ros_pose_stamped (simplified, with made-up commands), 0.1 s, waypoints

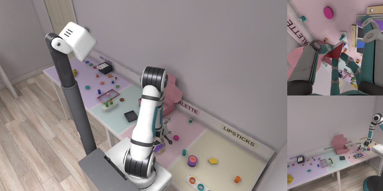R 462 209 135, 58 29 -76, -46 89 -1, 25, tips 0 -22 146, 89 -29 145, 12 16 146, -12 16 146, -89 -29 145. Base. Camera -236 -354 1213, 52 56 -65, 71 -70 -2
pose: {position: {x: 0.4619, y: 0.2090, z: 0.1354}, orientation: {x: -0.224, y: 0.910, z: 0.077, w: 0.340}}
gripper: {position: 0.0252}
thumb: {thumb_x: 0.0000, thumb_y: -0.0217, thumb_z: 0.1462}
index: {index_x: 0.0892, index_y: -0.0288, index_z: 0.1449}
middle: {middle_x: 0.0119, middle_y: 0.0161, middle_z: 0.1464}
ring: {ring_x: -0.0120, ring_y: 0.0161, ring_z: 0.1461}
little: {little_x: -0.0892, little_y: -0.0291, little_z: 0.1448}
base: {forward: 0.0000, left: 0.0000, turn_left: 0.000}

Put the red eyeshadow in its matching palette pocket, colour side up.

pose: {position: {x: 0.4032, y: 0.2927, z: 0.1011}, orientation: {x: -0.341, y: 0.933, z: 0.040, w: 0.109}}
gripper: {position: 0.0113}
thumb: {thumb_x: 0.0000, thumb_y: -0.0118, thumb_z: 0.1408}
index: {index_x: 0.0893, index_y: -0.0287, index_z: 0.1448}
middle: {middle_x: 0.0063, middle_y: 0.0081, middle_z: 0.1414}
ring: {ring_x: -0.0066, ring_y: 0.0091, ring_z: 0.1413}
little: {little_x: -0.0890, little_y: -0.0290, little_z: 0.1449}
base: {forward: 0.0000, left: -0.0004, turn_left: 0.000}
